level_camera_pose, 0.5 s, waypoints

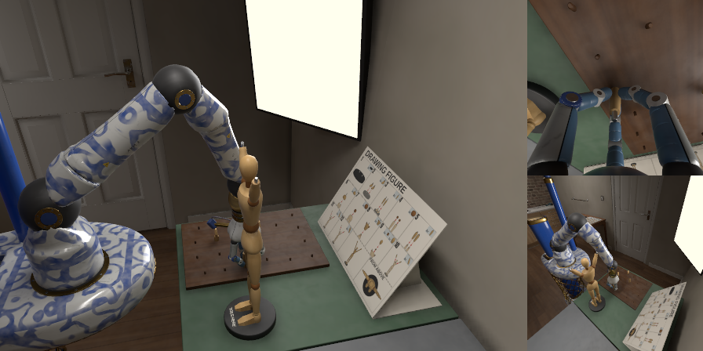R -66 789 918, 0 100 0, 66 0 75, 12, tips 0 -14 145, 12 7 145, -12 7 144. Base. Camera 828, -1 49 87, 100 2 0
R483697479500600500566500575012t500500500i500500500m500500500 B500500500

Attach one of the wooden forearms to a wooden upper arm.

R483692479500600500566500575000t500509496i489494493m512494493
